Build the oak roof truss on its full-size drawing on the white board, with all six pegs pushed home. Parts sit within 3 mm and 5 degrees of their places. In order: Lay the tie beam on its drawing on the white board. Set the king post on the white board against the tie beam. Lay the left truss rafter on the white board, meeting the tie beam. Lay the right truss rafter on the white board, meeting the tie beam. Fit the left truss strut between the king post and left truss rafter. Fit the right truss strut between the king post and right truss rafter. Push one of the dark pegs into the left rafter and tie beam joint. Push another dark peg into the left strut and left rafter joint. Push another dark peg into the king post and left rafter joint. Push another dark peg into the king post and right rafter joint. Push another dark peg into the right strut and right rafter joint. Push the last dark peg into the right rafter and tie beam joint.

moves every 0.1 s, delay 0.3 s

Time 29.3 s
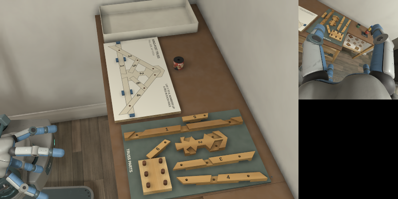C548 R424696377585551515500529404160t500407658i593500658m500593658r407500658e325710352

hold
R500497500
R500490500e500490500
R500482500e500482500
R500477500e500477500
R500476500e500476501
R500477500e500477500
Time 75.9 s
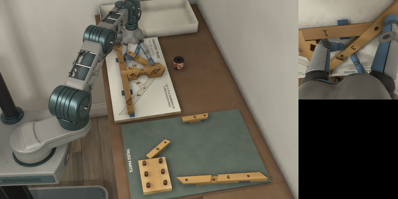C548 R471769575500600500563500577034t500472656i618500643m500525655r382500643e445695508

Rm500501501
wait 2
R500488500
R501476498501499499500m500499500
R503467492505498497500t500502499m500494498r501500501e499482482
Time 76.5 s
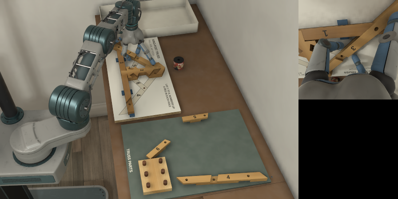C548 R471769575500600501563500578042t500470657i623500639m500530658r376500638e446695508

R506465484509496494500t500502501m500498500r500500501e497474463
R511468475513496491500t500503499m500494498r501500501
R513475470514496489500t500506498i497500503m500490496r505500505
R514482467514496488500t500500501i501500499m500501500r500500499
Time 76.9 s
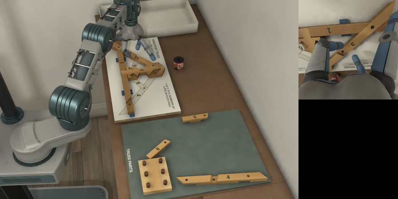C548 R471762575501600502562498578042t500470657i624500639m500530658r376500638e445691504

R515486465514496487500t500498501i501500499
R516489464513496485500
R516492463512497485500
R517494461509497485500
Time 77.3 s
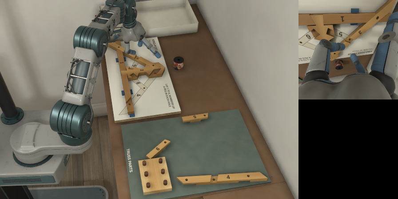C548 R476750565514597521556475579029t500474656i623500640m500523655r378500640e442677481

R520494457505497486500
R523495453500497488500
R525497451495497492500
R526498450492497494500
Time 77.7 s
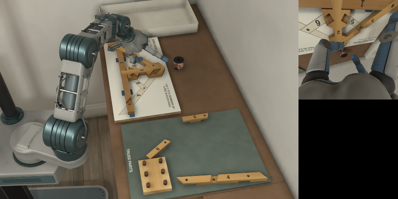C548 R484746548534585540542448574038t500471657i624500638m500528657r376500638e437669458

R526499450491498494500
R526499449491498494500
R526500450491498495500
R526500450491497495500e498499477
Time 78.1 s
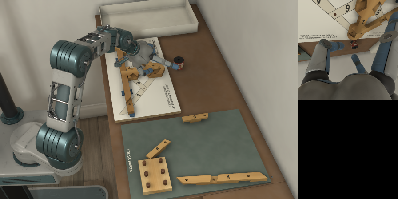C548 R495744527544581539530446579038t500471657i624500638m500528657r376500638e435664443

R526500450491497495500
R525500449491498495500
R526500450490498496500
R526500450490497496500
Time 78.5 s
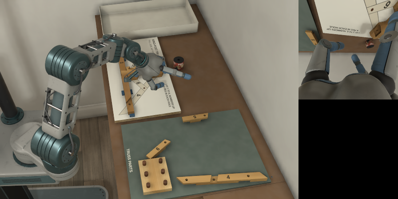C548 R506744505549582530523454586038t500471657i624500638m500528657r376500638e434662433

R526499449490497496500
R525500449490498496500
R525501450491498497500
R526501450491498497500
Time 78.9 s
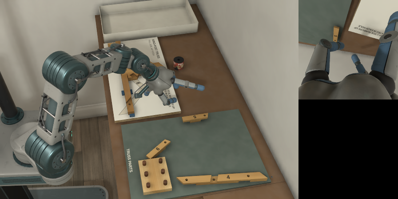C548 R517744484554582521516466592038t500471657i624500638m500528657r376500638e434661425

R526502449490498497500
R526503450490497497500
R526503451491497498500
R525504451491497503500
